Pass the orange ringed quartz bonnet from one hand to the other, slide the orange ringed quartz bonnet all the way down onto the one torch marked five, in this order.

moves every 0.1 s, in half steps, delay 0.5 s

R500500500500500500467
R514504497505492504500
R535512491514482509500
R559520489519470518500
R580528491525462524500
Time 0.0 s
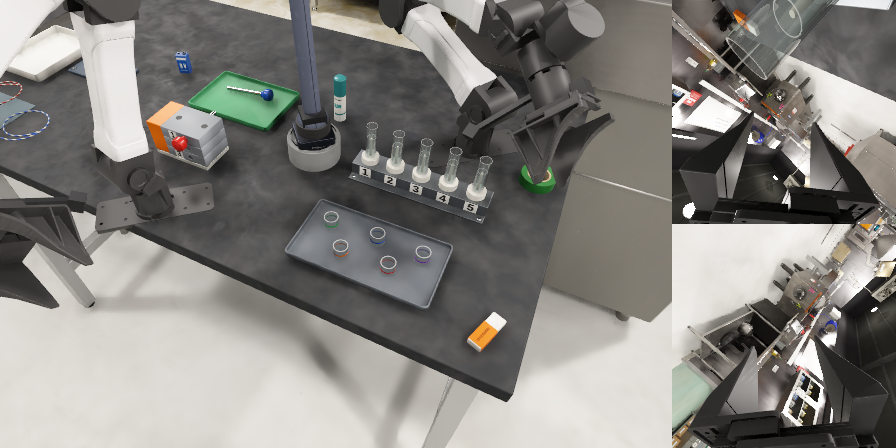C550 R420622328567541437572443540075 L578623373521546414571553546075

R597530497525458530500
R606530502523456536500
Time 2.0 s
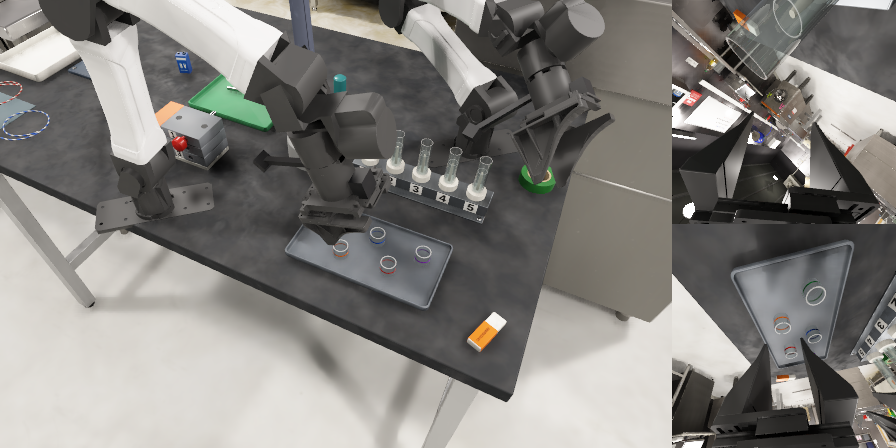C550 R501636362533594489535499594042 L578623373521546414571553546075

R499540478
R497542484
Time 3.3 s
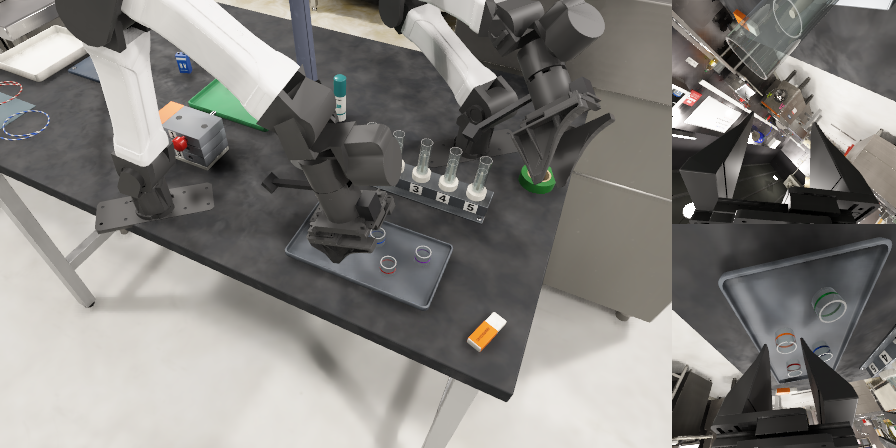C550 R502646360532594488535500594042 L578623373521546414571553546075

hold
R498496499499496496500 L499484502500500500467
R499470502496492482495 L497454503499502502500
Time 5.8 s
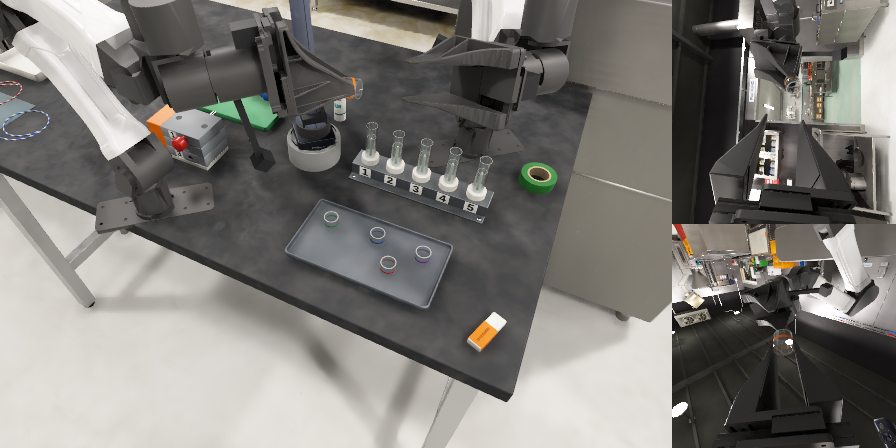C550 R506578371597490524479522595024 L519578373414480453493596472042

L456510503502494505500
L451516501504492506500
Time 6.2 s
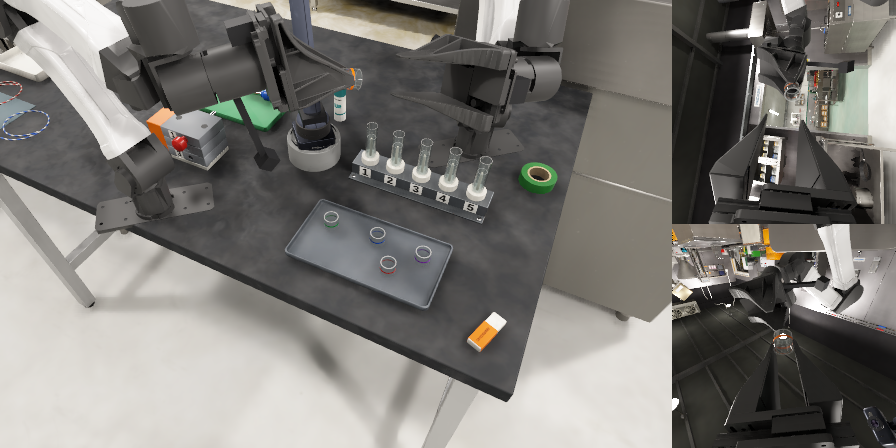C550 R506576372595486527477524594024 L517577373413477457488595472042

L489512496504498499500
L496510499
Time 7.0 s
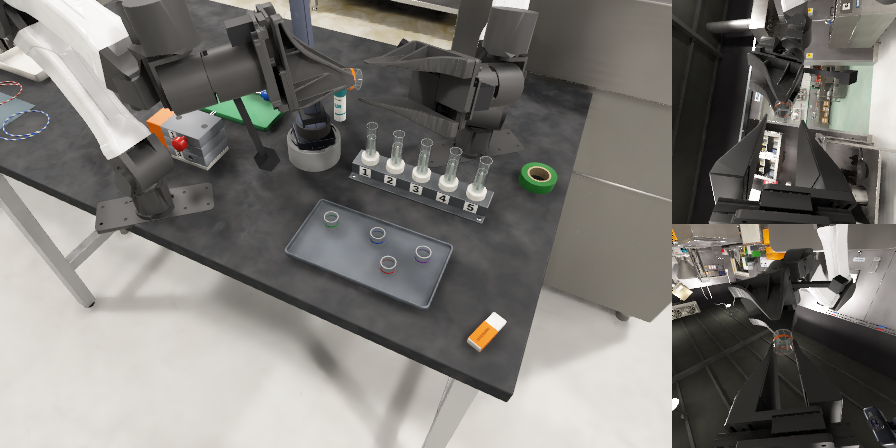C550 R506576372595486527477524594024 L507579373416474453486595473042

L483494489500498500500
L486492491499498502500
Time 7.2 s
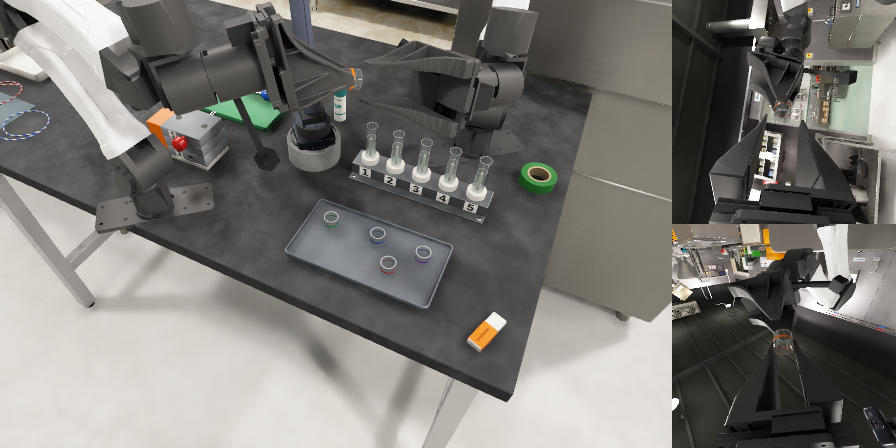C550 R506576372595486527477524594024 L507579373416474452486595473042

L492492493
hold
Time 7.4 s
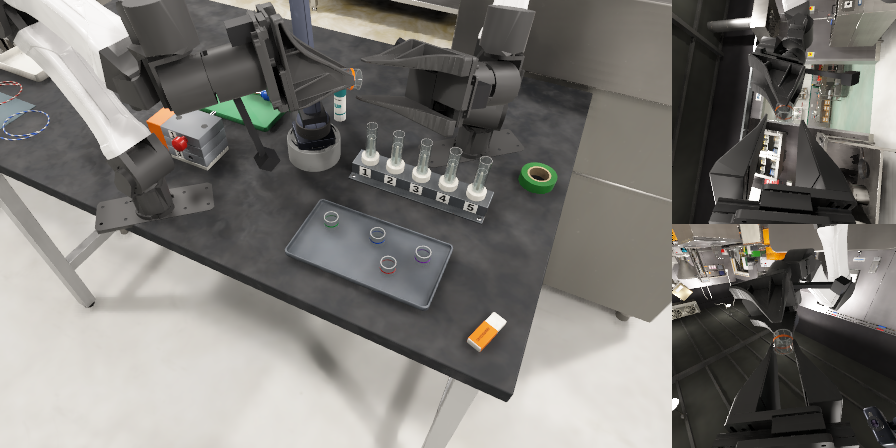C550 R506576372595486527477524594024 L506578373417473452486595472042

hold
hold
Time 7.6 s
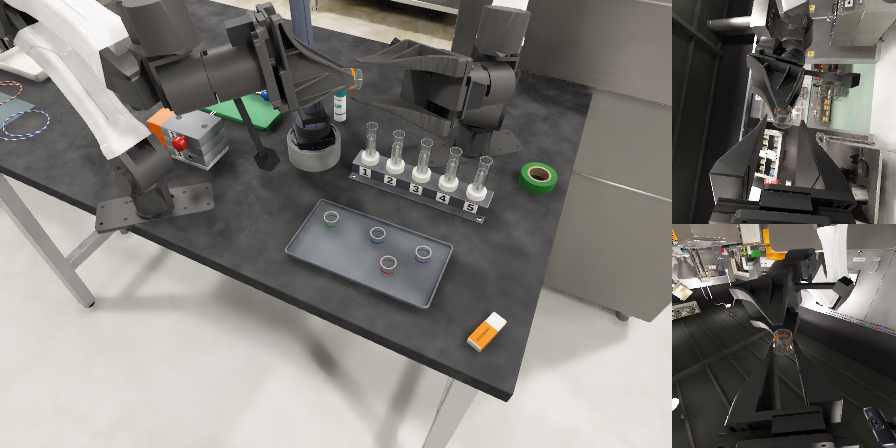C550 R506576372595486527477524594024 L505578373417474451486595473042

L498492499497498501478
hold
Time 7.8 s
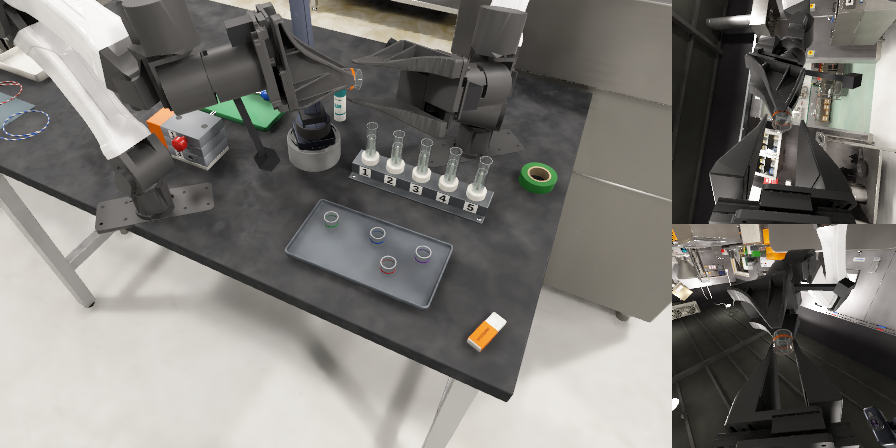C550 R506576372595486527477524594024 L504578372417474451486595473042

hold
hold
hold
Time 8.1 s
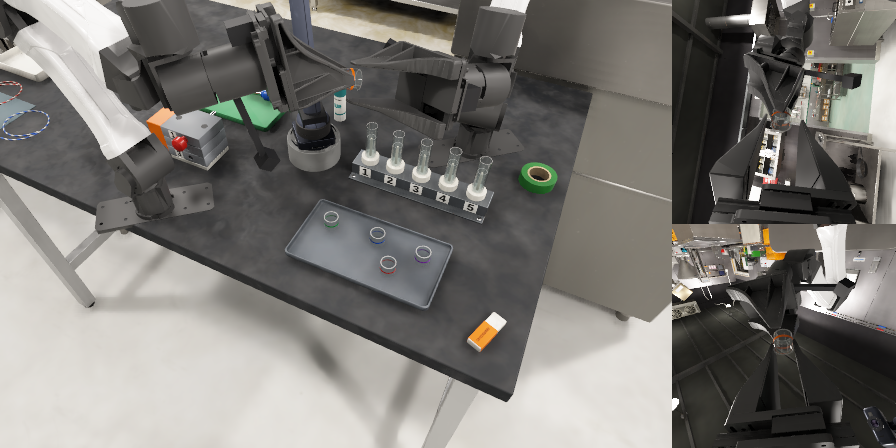C550 R506576372595486527477524594024 L504578372417474451486595473042

L498496499498500499495
hold
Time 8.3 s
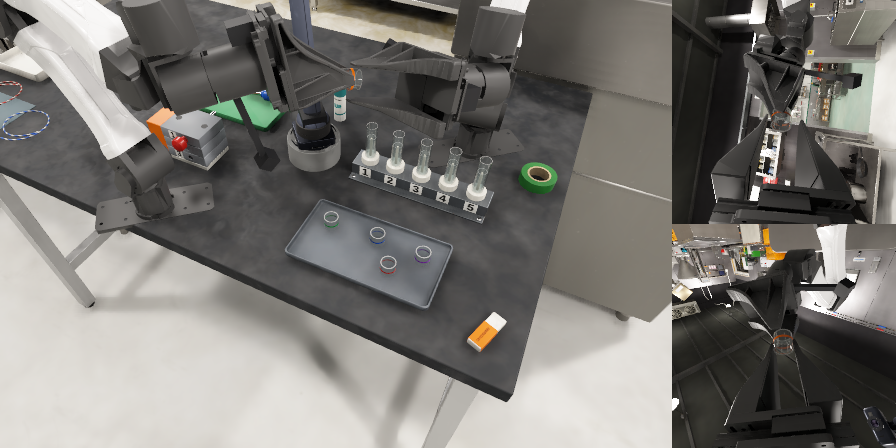C550 R506576372595486527477524594024 L503578372417473450485595473029

hold
R500500500500500500518 L498496499
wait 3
R485500495 L516502504501500498500
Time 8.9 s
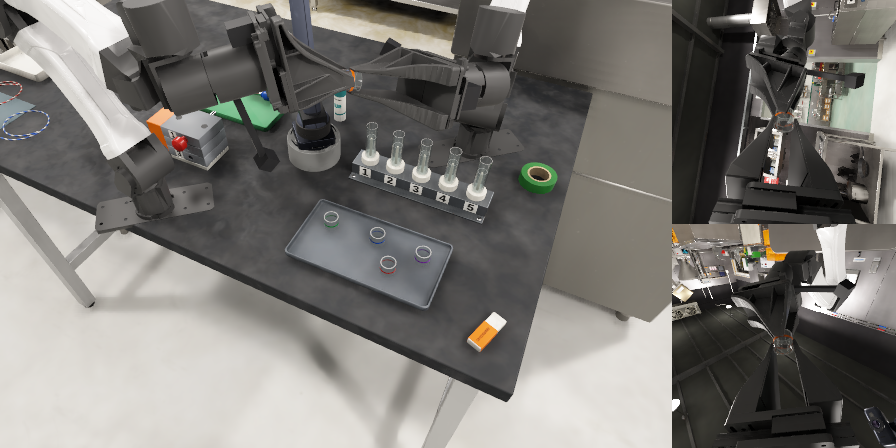C550 R506577372595487527477523594024 L504578372418473450485595473024

R456500486501500503500 L544516514504498495500
R439502480504508512500 L563526520509494482500
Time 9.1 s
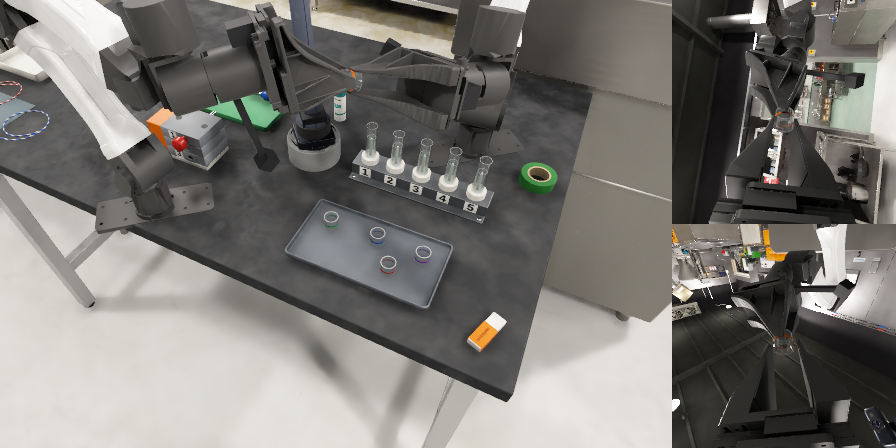C550 R506577372595487527477523594041 L504578372418473450485595473024

R444508480507518528500 L565532519515490463500
R460516481509524539500 L559534519521488452500
R474520482511526546500 L555532518523486449500
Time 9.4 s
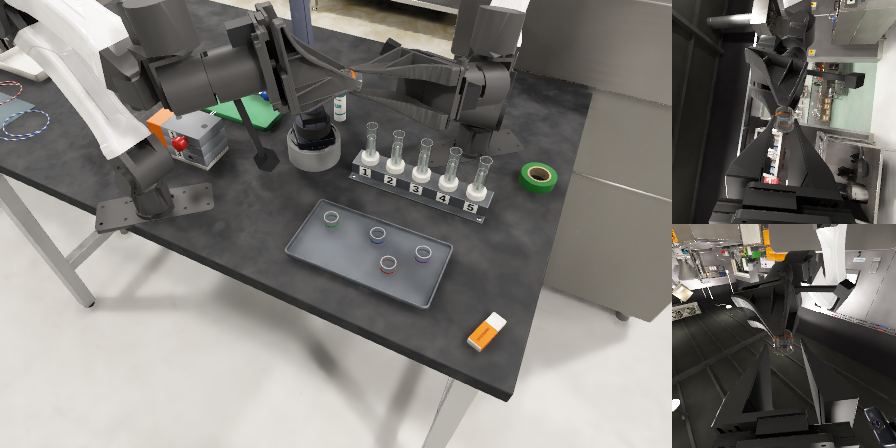C550 R506577372595487527477523594042 L504578372418473450485595473024

R480528484512528549500 L555534520525486447500
R481530489512528549500 L555532518525486447500
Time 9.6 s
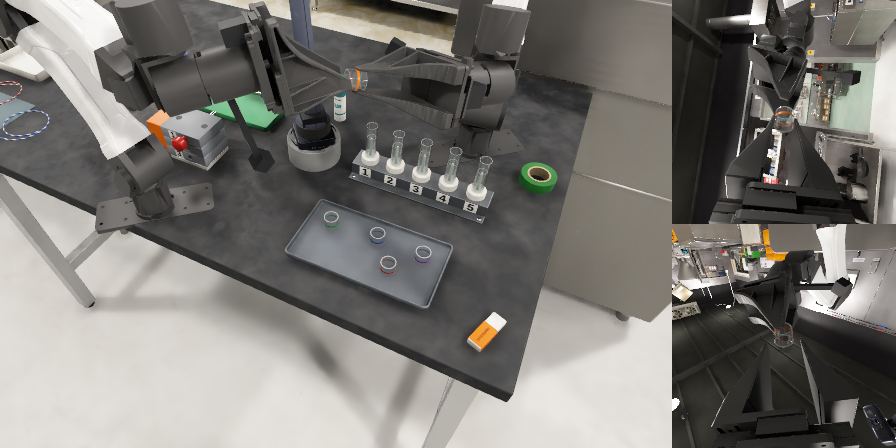C550 R503576370595487527477524594042 L507578373417474450487595473024

R478530490511528551500 L557530518526486446500
R478528490511530551500 L558530517526486446500
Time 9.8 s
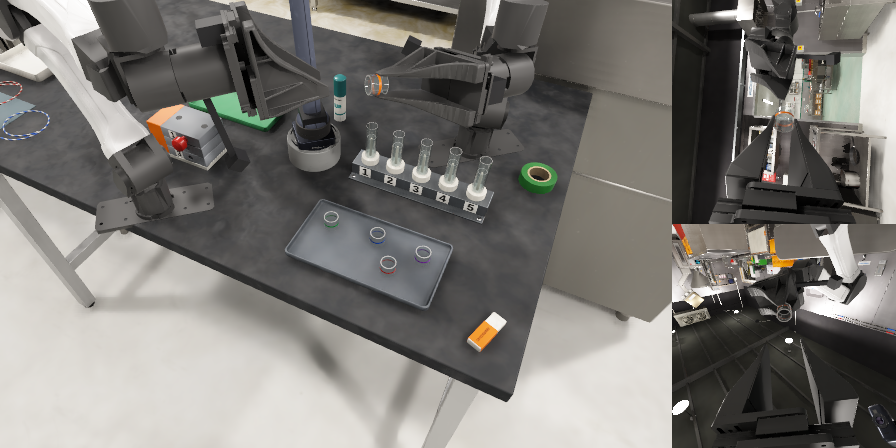C550 R497578369598495521480519596042 L514582375417486446499597477024

R478528490512530549500 L558534517526486446500
R477530492512530549500 L557534518526486446500
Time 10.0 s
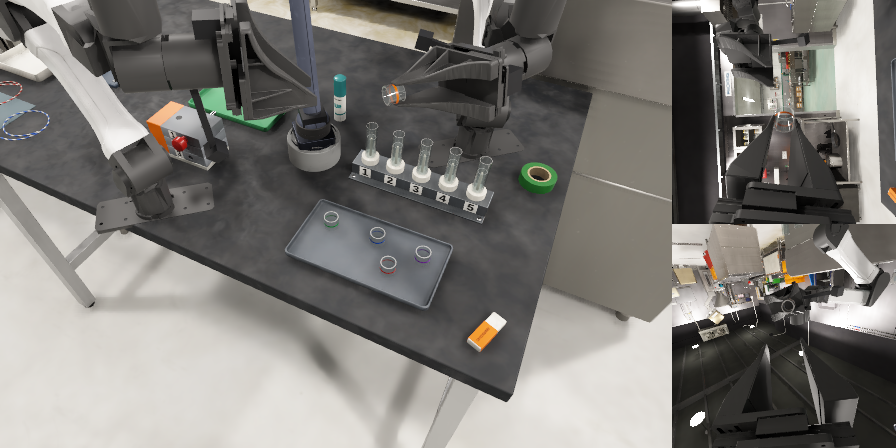C550 R494580367599510513486512598042 L519586376419506442517598486024

R476530489512530549500 L556534520526486446500
R477528492512530549500 L558532521526488446500
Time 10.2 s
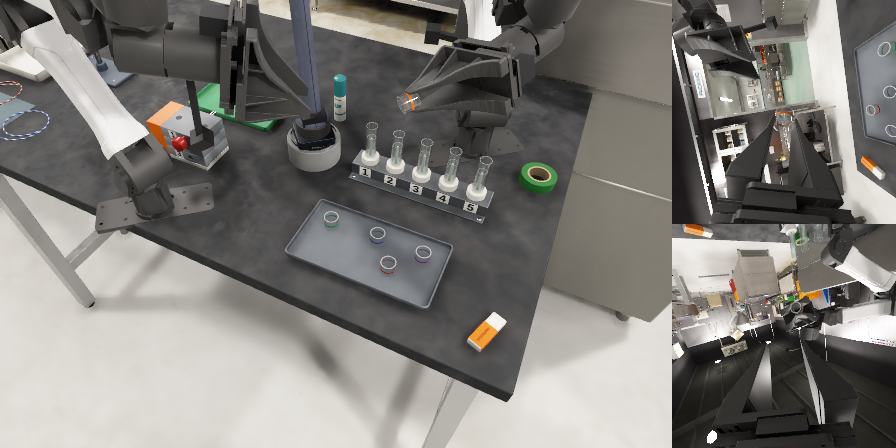C550 R492583366597525504494506600042 L524591378425526440535594497024

R477528492512528549500 L559530519525488447500
R477528492512528549500 L561530520525486447500
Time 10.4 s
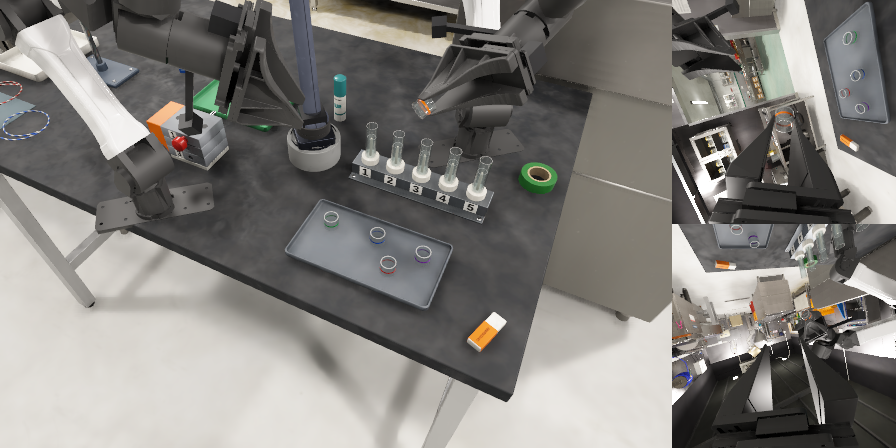C550 R490586365591542497503501600042 L530594379434545440552585507024

R480524491512526545500 L559530519526486446500
R484518492509522535500 L558530521528486446500
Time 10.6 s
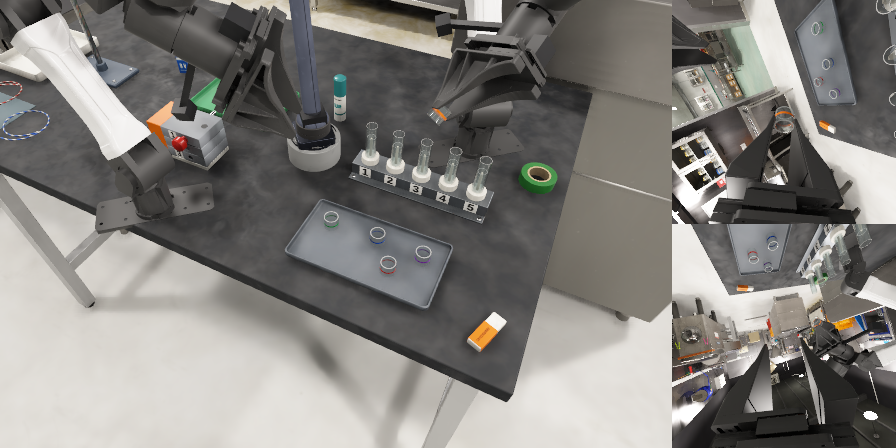C550 R488590364582557490513498599042 L535598381447561441566573517024

R491510495505514523500 L555526520524488451500
R496504499503508510500 L544524520522490461500
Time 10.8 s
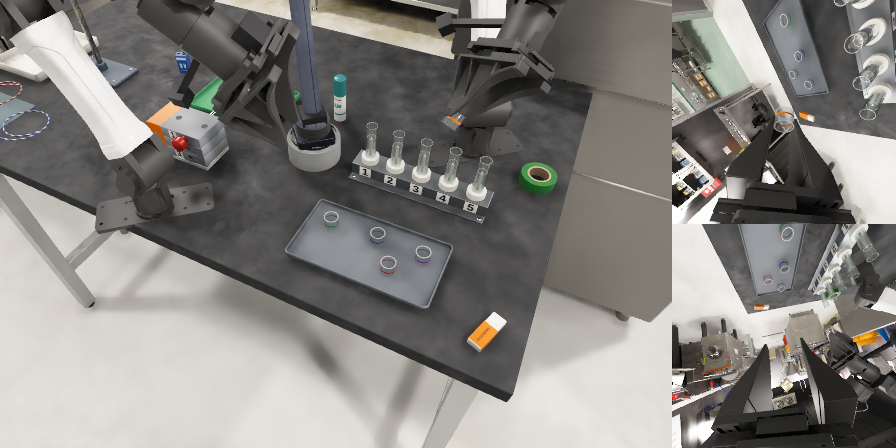C550 R485593363570570485523497597042 L541602383462575446577558526024

L528518516516494474500
L513510511
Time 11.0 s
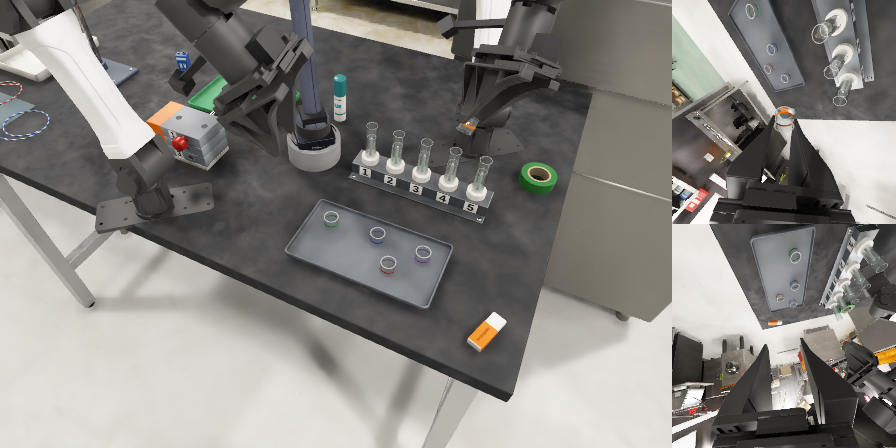C550 R483596362555582483532498595042 L547605385479585451585541534024

L504504506504498495500
hold
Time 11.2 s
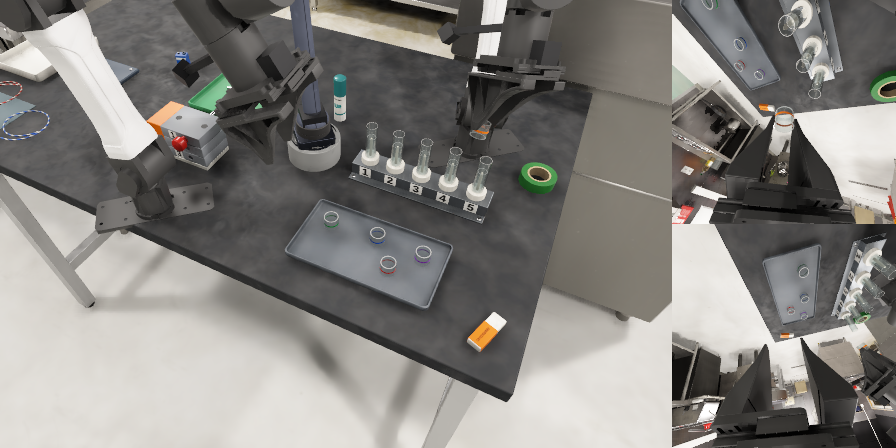C550 R481598361543588482540499592042 L553608387498591458589521541024

hold
L495524502489500494500
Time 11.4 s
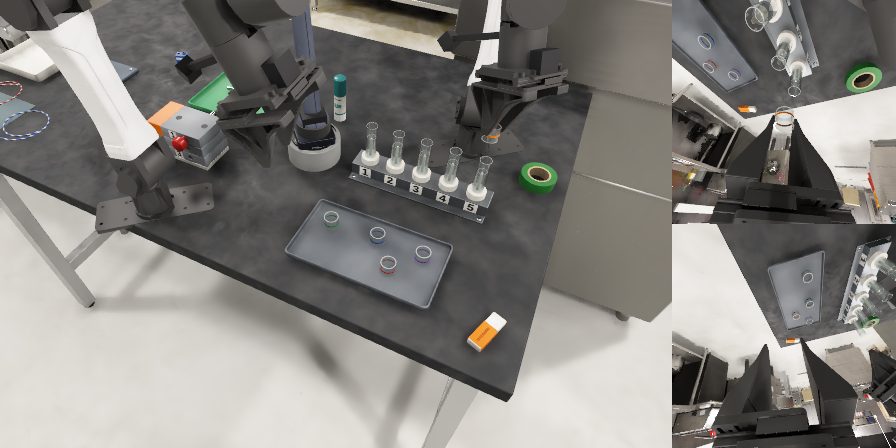C550 R480599361539590482542500591042 L558611389512593465589505545024

L489542502476500489500
L488548504474500489500
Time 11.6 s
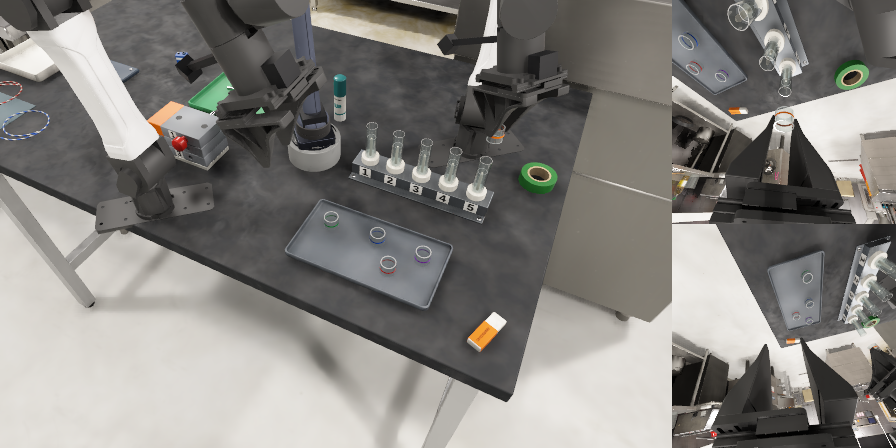C550 R480599361539590482543500590042 L559611389517593468589500546024

L494540504480498491500
L499534502
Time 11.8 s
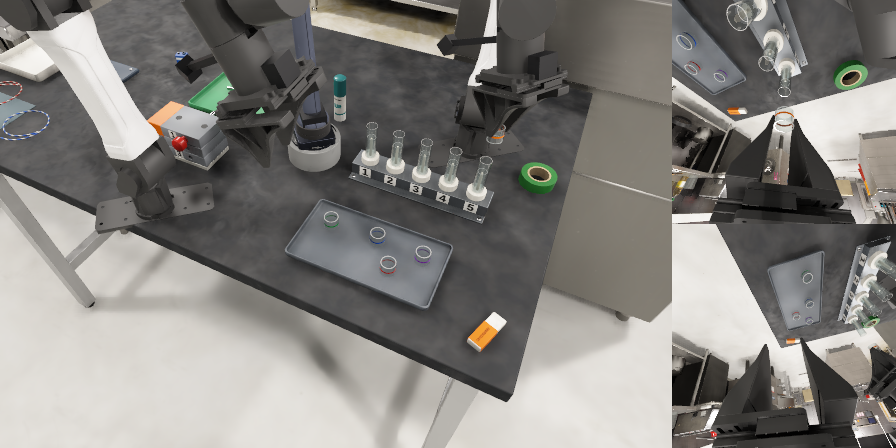C550 R480599361539590482543500590042 L559612389518593468589499546024

L502526501
L505516493
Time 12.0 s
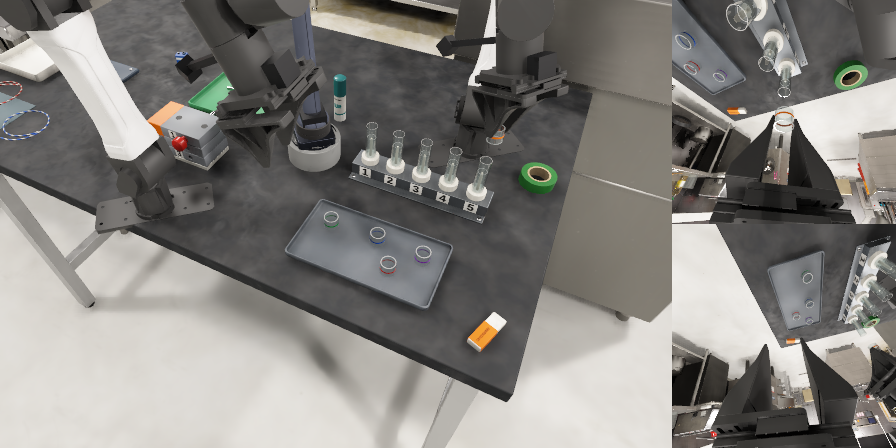C550 R480599361539590482543500590042 L559613389519592466589499547024

L505512487502500501500
L504508482511500506500
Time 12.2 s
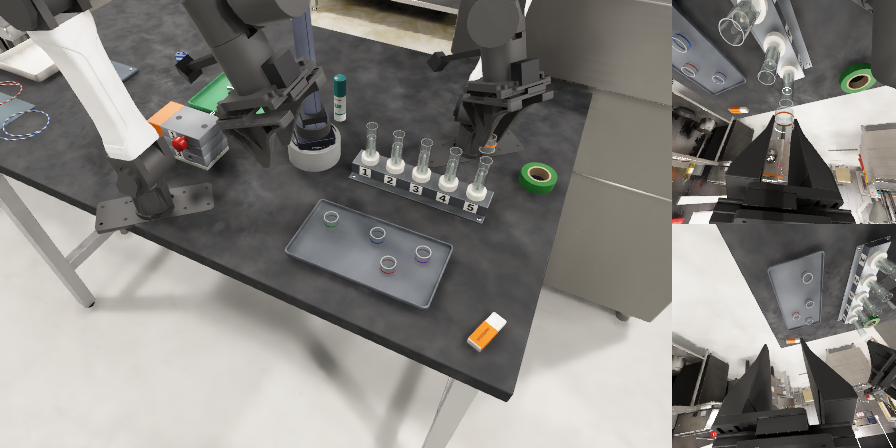C550 R480599361539590482543500590042 L557618390522588458589500546024

L502502484519500513500
L502498490524500515500
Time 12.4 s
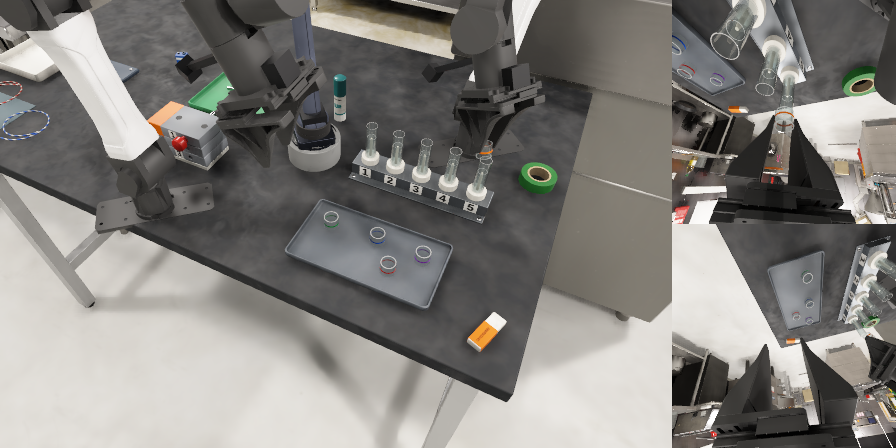C550 R480599361539590482543500590042 L557621390524586455589500546024

L503500492527500514500
L501508492521500512500
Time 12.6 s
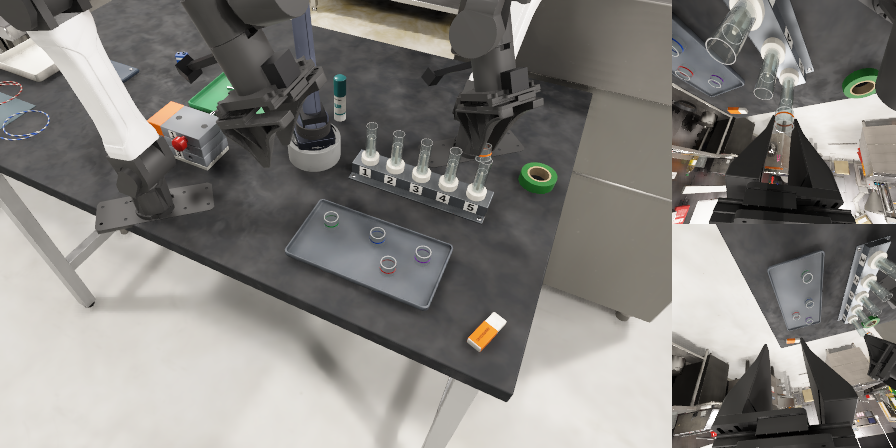C550 R480599361539590482543500590042 L558622390524586455589500546024

L501516492514500509500
L500512494
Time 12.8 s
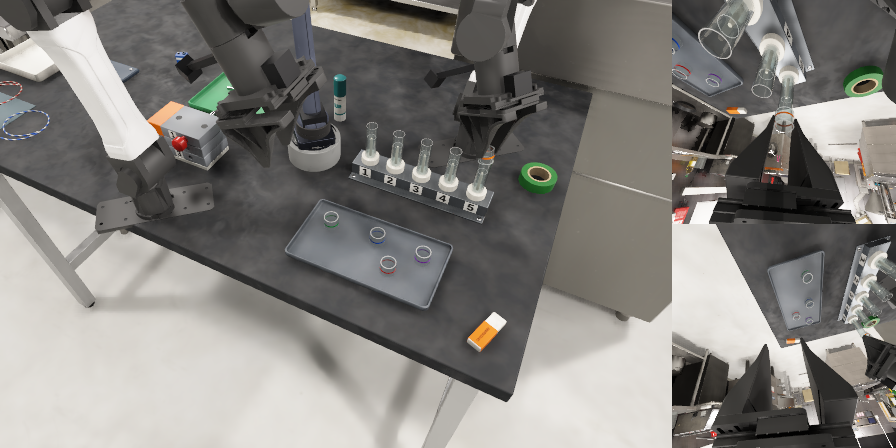C550 R480599361539590482543500590042 L558623389523587458588499547024

L500506494
hold
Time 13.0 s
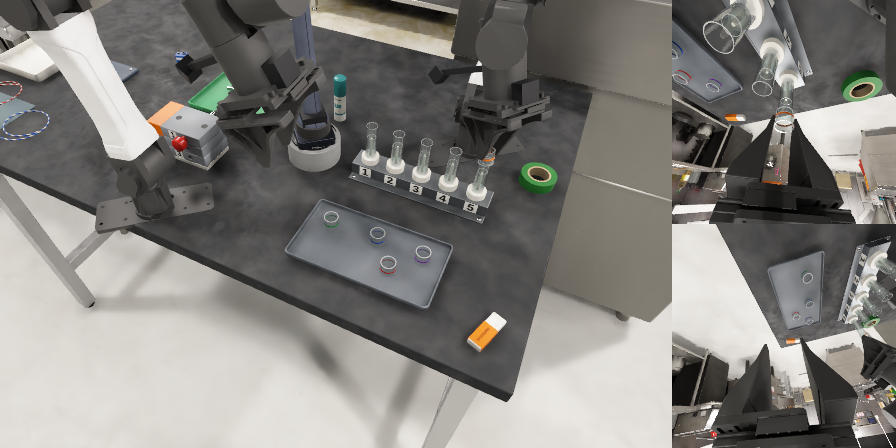C550 R480599361539590482543500590042 L559623389519592466588499547024

hold
L501512492496500499500
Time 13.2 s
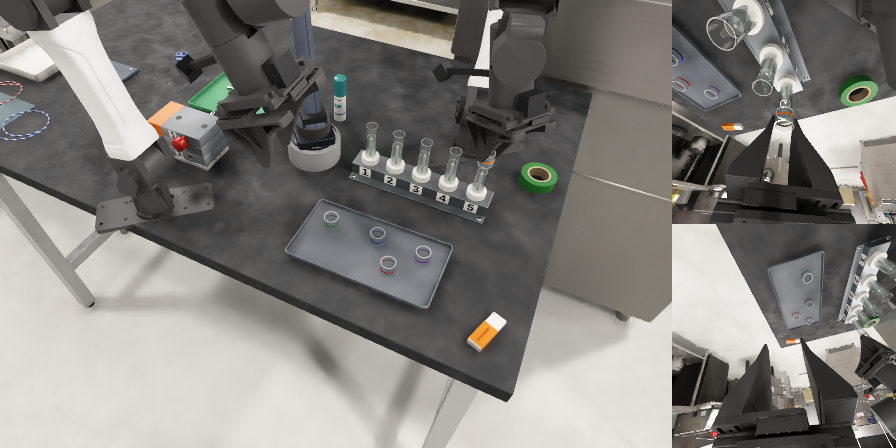C550 R480599361539590482543500590042 L559624389515596475588499547024

L499522491
L499532491
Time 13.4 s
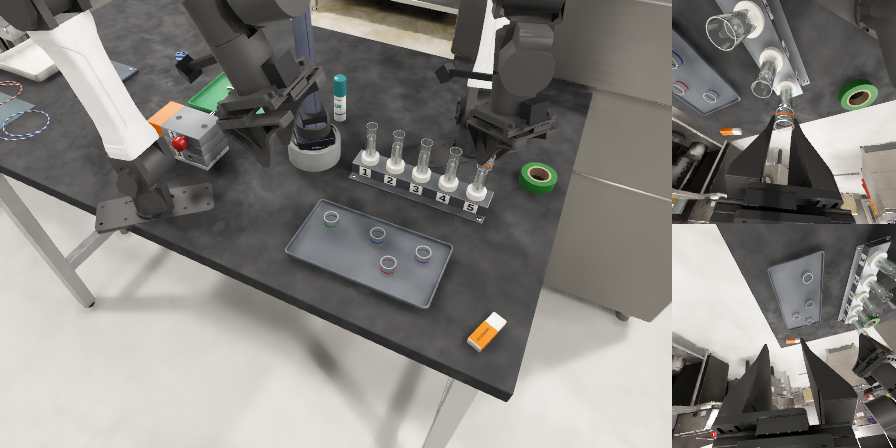C550 R480599361539590482543500590042 L558625389513596477588499547024

L499538491
L501544492
L503542492496500499500
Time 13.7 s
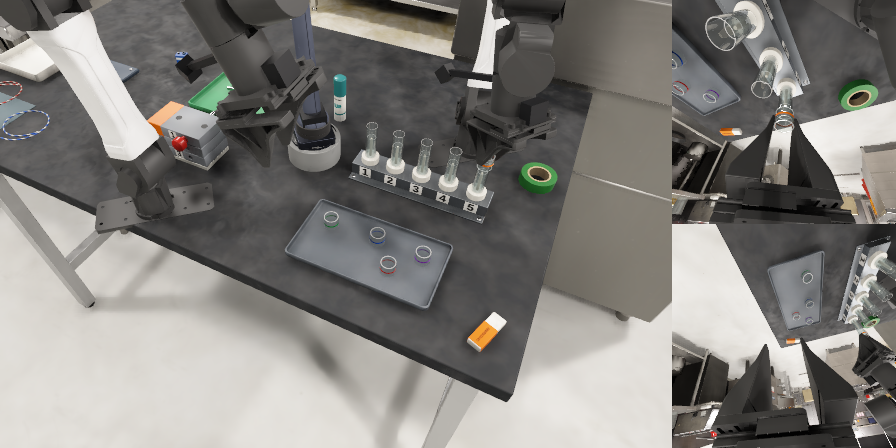C550 R480599361539590482543500590042 L558625389513596477588499547024

L501536492
L500532494
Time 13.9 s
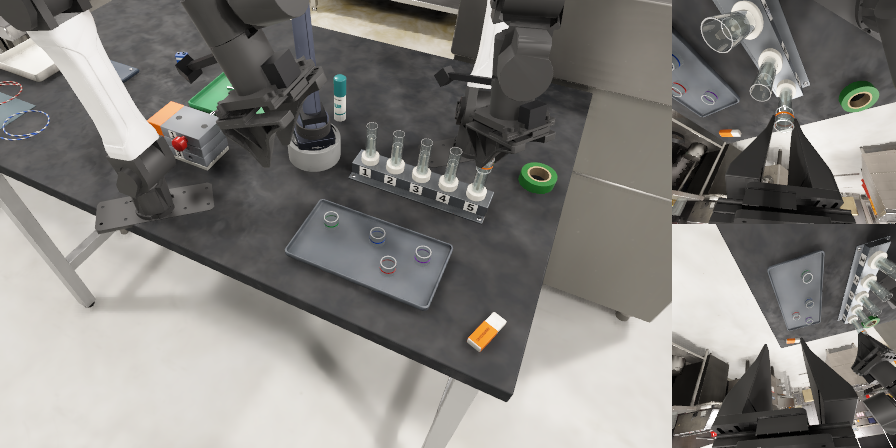C550 R480599361539590482543500590042 L558627389513596477589499546024

L500528494
L500522494
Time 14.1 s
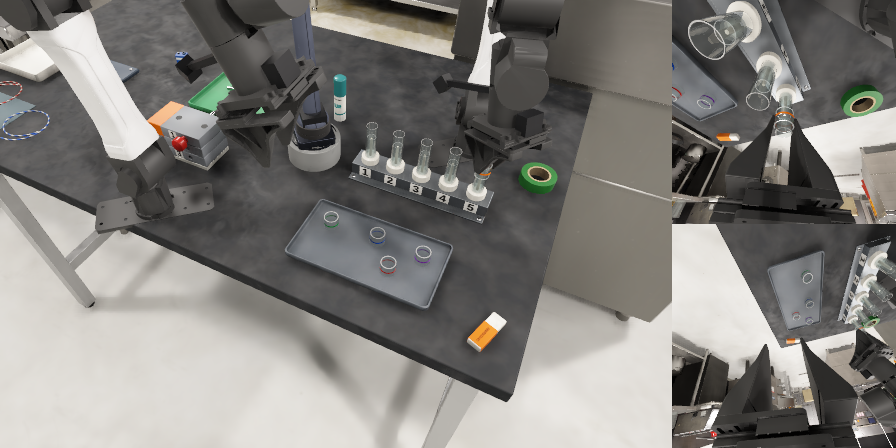C550 R480599361539590482543500590042 L558630389513597477589499546024

L500520494
hold
